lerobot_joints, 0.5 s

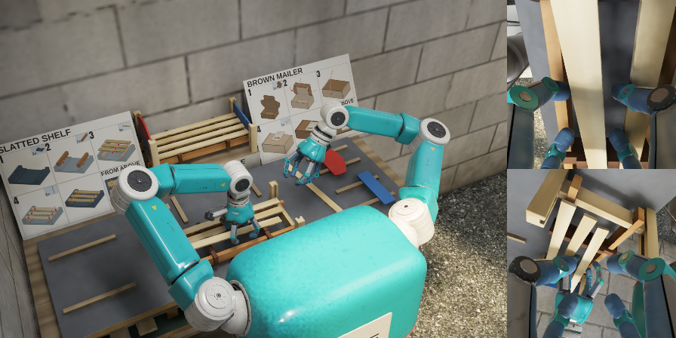R joints 78 68 -47 117 120 -74 -91, 386 -135 206, -6 59 -81, -92 27 27, 41, tips 0 -27 123, 27 0 124, 0 27 123, -28 0 124. L joints 116 42 -94 115 -69 68 133, 357 59 99, -1 -2 -100, 73 68 -2, 52, tips 0 33 123, 33 0 123, 0 -33 123, -33 0 123. Torso joints 349. Base. Camera -638 501 1293, 68 -33 -66, -45 -89 -2
{"right_j1.pos": 78.3, "right_j2.pos": 68.3, "right_j3.pos": -46.7, "right_j4.pos": 116.8, "right_j5.pos": 120.0, "right_j6.pos": -74.3, "right_j7.pos": -91.0, "right_grip.pos": 32, "right_thumb_x.pos": 0.0, "right_thumb_y.pos": -27.2, "right_thumb_z.pos": 123.0, "right_index_x.pos": 27.5, "right_index_y.pos": 0.0, "right_index_z.pos": 123.5, "right_middle_x.pos": 0.0, "right_middle_y.pos": 27.1, "right_middle_z.pos": 122.9, "right_ring_x.pos": -27.6, "right_ring_y.pos": 0.0, "right_ring_z.pos": 123.5, "left_j1.pos": 115.9, "left_j2.pos": 42.0, "left_j3.pos": -94.4, "left_j4.pos": 115.1, "left_j5.pos": -69.0, "left_j6.pos": 67.7, "left_j7.pos": 132.7, "left_grip.pos": 41, "left_thumb_x.pos": 0.0, "left_thumb_y.pos": 32.5, "left_thumb_z.pos": 123.3, "left_index_x.pos": 32.8, "left_index_y.pos": 0.0, "left_index_z.pos": 122.9, "left_middle_x.pos": 0.0, "left_middle_y.pos": -32.7, "left_middle_z.pos": 123.3, "left_ring_x.pos": -32.8, "left_ring_y.pos": 0.0, "left_ring_z.pos": 122.9, "t1.pos": 349.3, "forward.pos": 0.0, "left.pos": 0.0, "turn_left.pos": 0.0}

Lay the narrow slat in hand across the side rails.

{"right_j1.pos": 78.3, "right_j2.pos": 68.3, "right_j3.pos": -46.7, "right_j4.pos": 116.8, "right_j5.pos": 120.0, "right_j6.pos": -74.3, "right_j7.pos": -91.0, "right_grip.pos": 32, "right_thumb_x.pos": 0.0, "right_thumb_y.pos": -27.9, "right_thumb_z.pos": 123.4, "right_index_x.pos": 28.0, "right_index_y.pos": 0.0, "right_index_z.pos": 123.2, "right_middle_x.pos": 0.0, "right_middle_y.pos": 27.5, "right_middle_z.pos": 123.1, "right_ring_x.pos": -28.3, "right_ring_y.pos": 0.0, "right_ring_z.pos": 123.1, "left_j1.pos": 116.1, "left_j2.pos": 42.2, "left_j3.pos": -94.0, "left_j4.pos": 114.1, "left_j5.pos": -68.4, "left_j6.pos": 68.5, "left_j7.pos": 131.7, "left_grip.pos": 41, "left_thumb_x.pos": 0.0, "left_thumb_y.pos": 32.6, "left_thumb_z.pos": 123.5, "left_index_x.pos": 32.9, "left_index_y.pos": 0.0, "left_index_z.pos": 122.9, "left_middle_x.pos": 0.0, "left_middle_y.pos": -32.6, "left_middle_z.pos": 123.0, "left_ring_x.pos": -32.9, "left_ring_y.pos": 0.0, "left_ring_z.pos": 122.8, "t1.pos": 349.2, "forward.pos": 0.0, "left.pos": 0.0, "turn_left.pos": 0.0}
